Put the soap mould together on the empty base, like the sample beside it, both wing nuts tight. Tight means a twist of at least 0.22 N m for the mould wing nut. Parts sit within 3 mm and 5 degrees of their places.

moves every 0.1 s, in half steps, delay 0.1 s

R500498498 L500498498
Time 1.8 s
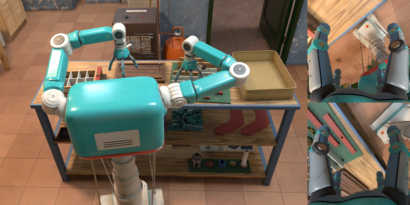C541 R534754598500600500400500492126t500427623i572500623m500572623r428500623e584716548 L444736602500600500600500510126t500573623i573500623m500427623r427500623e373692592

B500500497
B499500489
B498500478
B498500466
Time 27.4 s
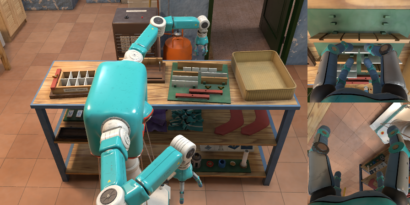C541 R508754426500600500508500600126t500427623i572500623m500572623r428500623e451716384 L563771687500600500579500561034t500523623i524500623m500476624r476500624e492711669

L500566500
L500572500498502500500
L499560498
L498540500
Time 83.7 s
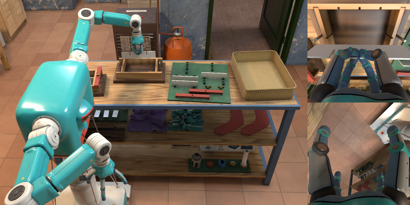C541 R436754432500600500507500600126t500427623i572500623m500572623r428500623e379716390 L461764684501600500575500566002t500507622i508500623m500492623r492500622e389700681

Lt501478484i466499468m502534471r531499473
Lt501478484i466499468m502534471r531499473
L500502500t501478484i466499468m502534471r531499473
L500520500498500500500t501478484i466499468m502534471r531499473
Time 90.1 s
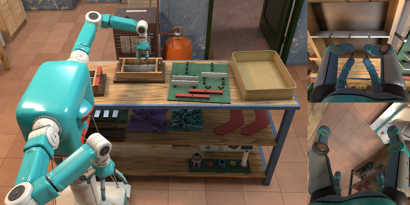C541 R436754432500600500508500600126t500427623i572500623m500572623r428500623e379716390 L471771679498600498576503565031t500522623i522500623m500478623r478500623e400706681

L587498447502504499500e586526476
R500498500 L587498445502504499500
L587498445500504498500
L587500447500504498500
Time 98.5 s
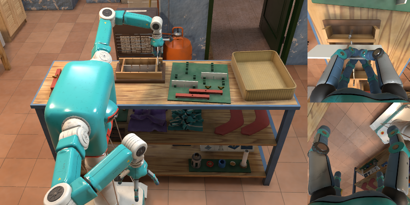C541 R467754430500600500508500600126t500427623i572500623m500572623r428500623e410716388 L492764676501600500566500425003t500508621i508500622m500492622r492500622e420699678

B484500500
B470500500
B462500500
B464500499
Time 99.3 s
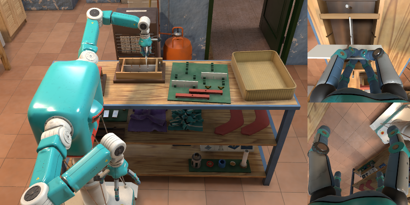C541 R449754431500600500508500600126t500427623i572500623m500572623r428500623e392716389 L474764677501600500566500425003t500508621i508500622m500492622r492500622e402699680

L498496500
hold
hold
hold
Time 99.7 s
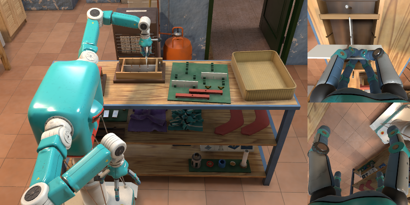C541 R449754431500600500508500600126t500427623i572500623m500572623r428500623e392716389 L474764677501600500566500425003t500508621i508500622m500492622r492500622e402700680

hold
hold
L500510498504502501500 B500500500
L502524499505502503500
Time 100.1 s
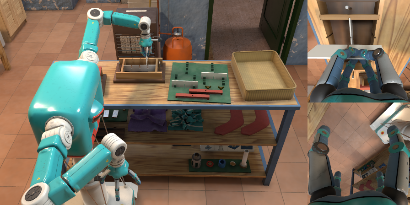C541 R449754431500600500508500600126t500427623i572500623m500572623r428500623e392716389 L475764677501600500566500425003t500508621i508500622m500492622r492500622e402700680

L500538498505502503500
L498546500503502503500t500481487i467500470
L500540498
L500528500
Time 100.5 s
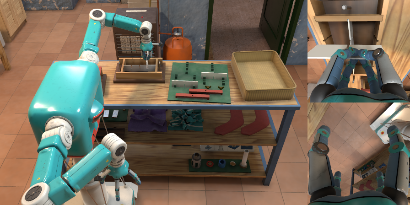C541 R449754431500600500508500600126t500427623i572500623m500572623r428500623e392716389 L475772676499600504565504424003t500508621i508500622m500492622r492500622e405702680

L498514500
hold
hold
hold
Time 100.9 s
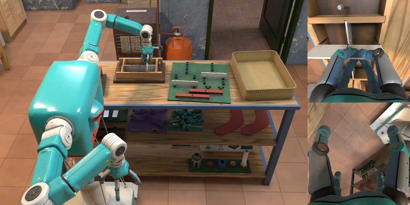C541 R449754431500600500508500600126t500427623i572500623m500572623r428500623e392716389 L475776676498600504565504424003t500508621i508500622m500492622r492500622e406703680

L500500502
L498504501
L498508500
L498508500502500500500
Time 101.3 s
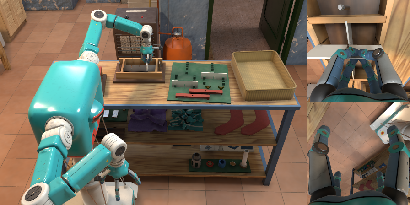C541 R449754431500600500508500600126t500427623i572500623m500572623r428500623e392716389 L475777676498600504565504424003t500508621i508500622m500492622r492500622e406703680

L500508500
L500508500
hold
hold
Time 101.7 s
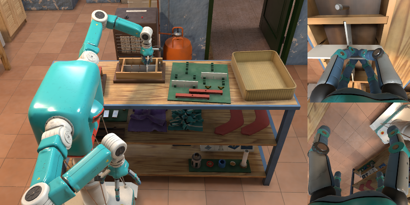C541 R449754431500600500508500600126t500427623i572500623m500572623r428500623e392716389 L475779676498600505565505424003t500508621i508500622m500492622r492500622e407703680

hold
L500510500
L500524500
L498536501
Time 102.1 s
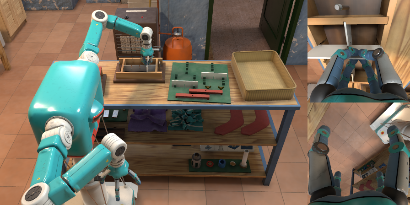C541 R449754431500600500508500600126t500427623i572500623m500572623r428500623e392716389 L475780676498600505565505424003t500508621i508500622m500492622r492500622e407704680

L500540502
L500534500
L498524500
L498512500
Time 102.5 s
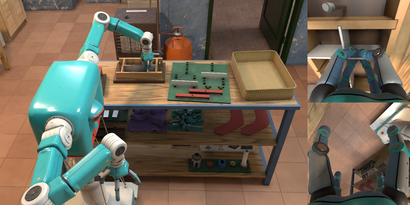C541 R449754431500600500508500600126t500427623i572500623m500572623r428500623e392716389 L475789676498600505565505424003t500508621i508500622m500492622r492500622e410707681

hold
hold
Lt500486491i473499478m501525480r526499480
Lt500495497i490500494m500510494r510500494
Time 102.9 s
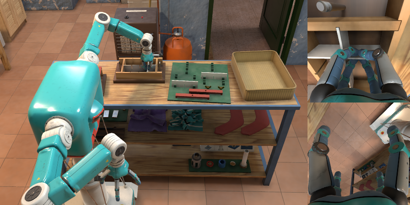C541 R449754431500600500508500600126t500427623i572500623m500572623r428500623e392716389 L475790676498600505565505424003t500508621i508500622m500492622r492500622e410707681

Lt500501500i501500500m500499500r499500500
Lt500502500i502500500m500498500r498500500
Lt500502500i502500500m500498500r498500500
hold
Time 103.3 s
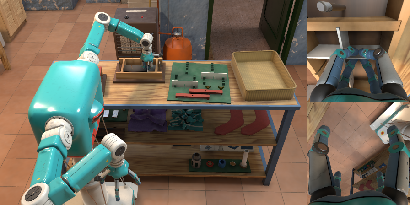C541 R449754431500600500508500600126t500427623i572500623m500572623r428500623e392716389 L475790676498600505565505424007t500510621i510500623m500490622r490500623e410707681

L498498500
L498482500
L500462500
L505434497500498500500
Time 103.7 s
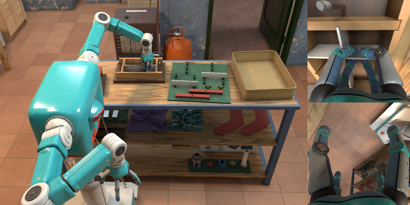C541 R449754431500600500508500600126t500427623i572500623m500572623r428500623e392716389 L475789676498600505565505424009t500511622i511500623m500489622r489500623e409706681

L510416494500492500500r500500499
L528426480498476500500t500500499
L549448467498460500500m500500499
L568474457498446500500
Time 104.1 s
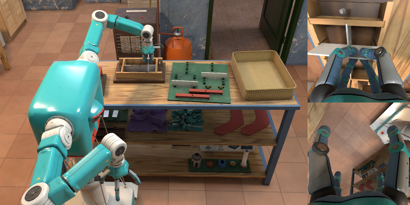C541 R449754431500600500508500600126t500427623i572500623m500572623r428500623e392716389 L479773673498600504574504433010t500511621i511500623m500488622r489500622e411705680

L578490451499438498500i500500499r501500500
L581498446499436498500e578532482
L579498445500436498500t500499500m500501500
L579498445500434498500
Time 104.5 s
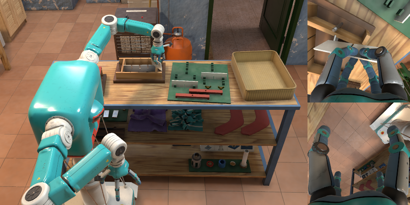C541 R449754431500600500508500600126t500427623i572500623m500572623r428500623e392716389 L496771662497600501596503472010t500512621i511500622m500488621r489500622e429713676

L579500447499434498500
L581498448499434496500
L579498447501434496500i500500501r502500500
L576498449500436498500
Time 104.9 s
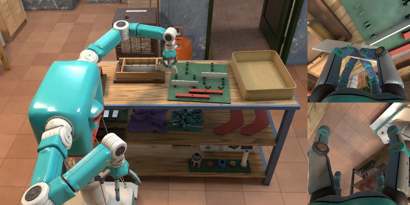C541 R449754431500600500508500600126t500427623i572500623m500572623r428500623e392716389 L512771652498600500599502515009t500511621i512500622m500488622r489500622e442717670

L572498452500442498500i499500500
L555498462500454498500
L535498476500470498500
L517496488500484498500t500499500r501500499
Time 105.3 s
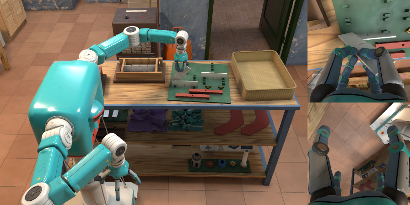C541 R449754431500600500508500600126t500427623i572500623m500572623r428500623e392716389 L528771641499600499582501557009t500511621i511500622m500489622r489500623e457720656

hold
Lt500498499
Lr501500499
hold
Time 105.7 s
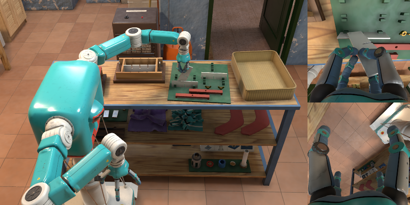C541 R449754431500600500508500600126t500427623i572500623m500572623r428500623e392716389 L529771640500600500580500560009t500511621i511500622m500489622r489500622e458720655

hold
L496498501
hold
hold
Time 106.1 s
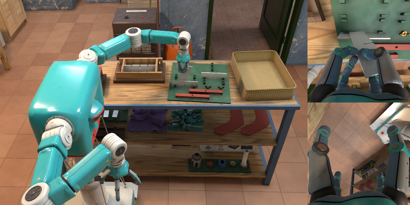C541 R449754431500600500508500600126t500427623i572500623m500572623r428500623e392716389 L529771640500600500580500560008t500510621i511500622m500489622r489500622e458720655

hold
Lr502500499
B502500500
B504500500
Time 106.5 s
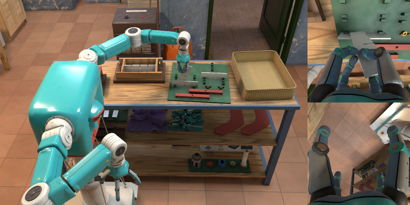C541 R449754431500600500508500600126t500427623i572500623m500572623r428500623e392716389 L529771640500600500580500560008t500510621i511500622m500489622r489500622e458720655

Lt500498499 B505500500
B506500500
B508500501
B509500501
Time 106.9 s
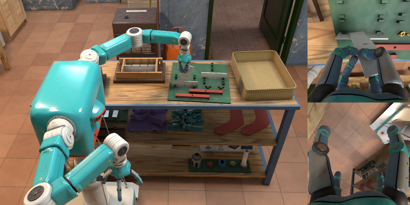C541 R452754431500600500508500600126t500427623i572500623m500572623r428500623e395716389 L531771640500600500580500560008t500510621i511500622m500489622r489500622e461720655

B509500501
B510500501
B510500501
B510500501
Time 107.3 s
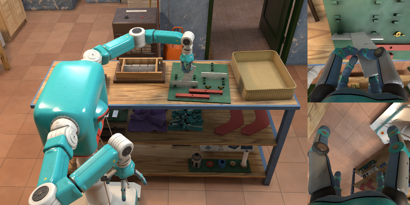C541 R455754431500600500508500600126t500427623i572500623m500572623r428500623e398716389 L535771639500600500580500560008t500510621i511500622m500489622r489500622e464720655

B509500501
B508500502
B507500501
B505500501
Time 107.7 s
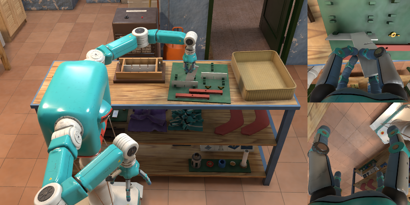C541 R460754431500600500507500600126t500427623i572500623m500572623r428500623e403716388 L539771640500600500580500560008t500510621i511500622m500489622r489500622e468720655

B504500500
hold
hold
hold
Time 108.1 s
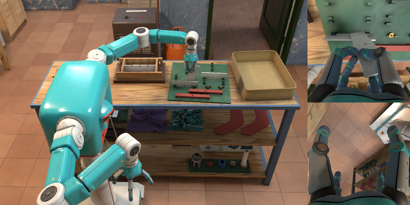C541 R461754431500600500507500600126t500427623i572500623m500572623r428500623e404716388 L540771640500600500580500560008t500510621i511500622m500489622r489500622e469720655

Lt500499498
hold
hold
hold
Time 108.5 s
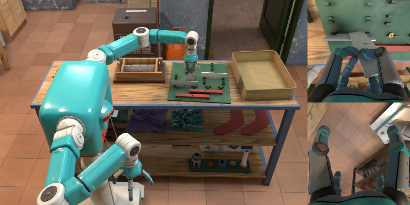C541 R461754431500600500507500600126t500427623i572500623m500572623r428500623e404716388 L540771640500600500580500560008t500510620i511500622m500489622r489500622e469720655

Lt500498500
Lt500504503i499500500r501500500
L498486500t500501501i494500497m500505498r505500497
L498468500i493500497r507500497
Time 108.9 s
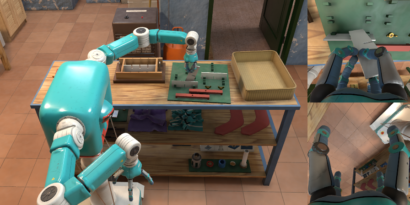C541 R461754431500600500507500600126t500427623i572500623m500572623r428500623e404716388 L540771640500600500580500560010t500512621i511500622m500489622r489500622e469720655

L498452500i495500498r505500498
L498444500t500500501i498500500m500501500r502500500
L498446501500506500500t500501501i499500500m500499501r501500500
L498456501500514500500t500502501i501500500r500500501
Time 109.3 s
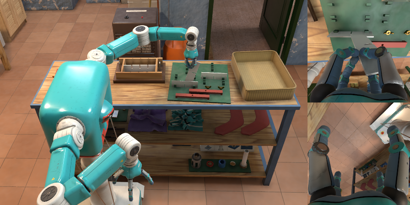C541 R461754431500600500507500600126t500427623i572500623m500572623r428500623e404716388 L540761639500600500580500560008t500513622i508500622m500491621r491500622e469715654

L495472503500528500500i501500500m500498501r499500500
L493486502500542500500m500499501r501500500
L491496504500552500500i503500501m500497501r497500500
L490498506500556500500
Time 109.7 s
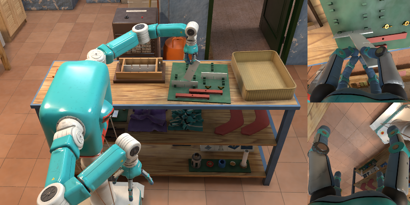C541 R461754431500600500507500600126t500427623i572500623m500572623r428500623e404716388 L540756640500600500590500543011t500514623i509500622m500490622r490500622e469714654

L491498504500558500500
L491498502500558500500t500500501i503500501m500497501r497500501
L491498504500556500500i503500501
L492496506500556500500
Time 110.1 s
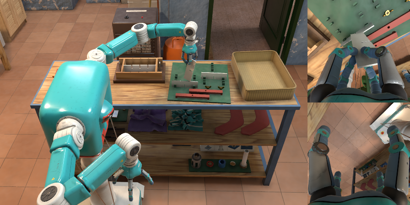C541 R461754430500600500507500600126t500427623i572500623m500572623r428500623e404716388 L538757641500600500600500496014t500514623i512500623m500487623r487500623e467714656

L493496504500556500500m500499500
L491498504500558500500
L491498504500558500500
L491498504500556500500
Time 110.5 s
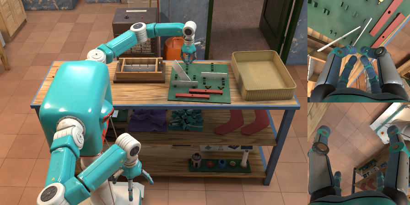C541 R461754430500600500507500600126t500427623i572500623m500572623r428500623e404716388 L536757642500600500592500460015t500514623i514500623m500486623r486500623e466714657

L491498504500556500500
L490496506498556500500
L491496504498558500500
L491496504500556500500
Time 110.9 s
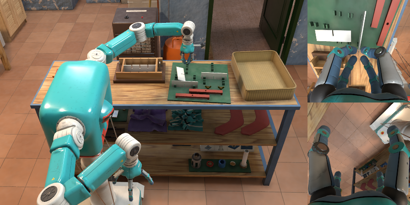C541 R461754430500600500507500600126t500427623i572500623m500572623r428500623e404716388 L535757643500600500567500426015t500514623i514500623m500486623r486500623e464714659

L493498504500556500500
L493498504500556500500
L491498504500550500500
L493496502500538500500
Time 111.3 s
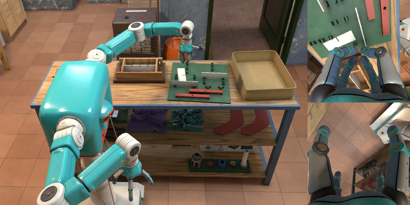C541 R461754431500600500507500600126t500427623i572500623m500572623r428500623e404716388 L533757644501600500525500403015t500514623i514500623m500486623r486500623e462714661

L496496501500522500500
L498498501500510500500
hold
hold
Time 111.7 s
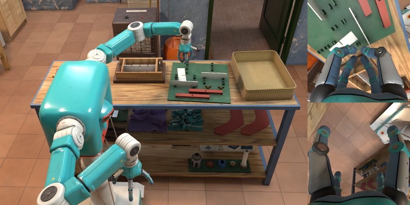C541 R461754430500600500507500600126t500427623i572500623m500572623r428500623e404716388 L532757644500600500511500401015t500514623i514500623m500486623r486500623e462714661

hold
B496500500
B484500500
B470500500
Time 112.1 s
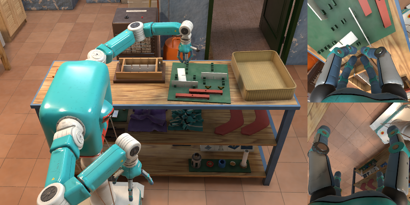C541 R460754431499600500507500600126t500427623i572500623m500572623r428500623e401716388 L532757644500600500511500401015t500514623i514500623m500486623r486500623e459714661

B458500500
B449500500
B443500499
B443500499
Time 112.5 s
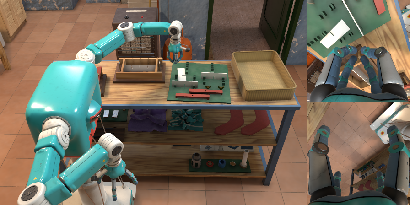C541 R443754432500600500507500600126t500427623i572500623m500572623r428500623e386716389 L515757645500600500511500401015t500514623i514500623m500486623r486500623e444714662

B447500499
B456500499
B468500499
L504500499 B482500498
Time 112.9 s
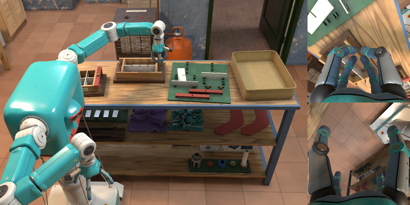C541 R419754433500600500507500600126t500427623i572500623m500572623r428500623e361716391 L490756647501600500511500401015t500514623i514500623m500486623r486500623e419714664

hold
hold
hold
hold
